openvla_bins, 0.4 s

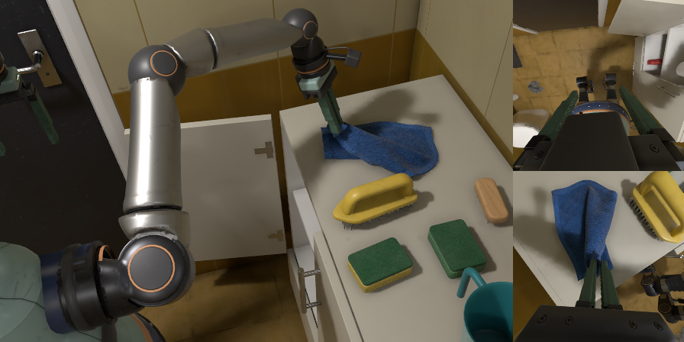R 163 -93 1088, 38 71 59, -45 70 -55, 7. L -392 -49 911, 11 66 74, 97 -23 6, 80. Camera 1686, -11 -66 -74

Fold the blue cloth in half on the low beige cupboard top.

133 124 157 118 154 128 25 128 128 128 128 128 128 255
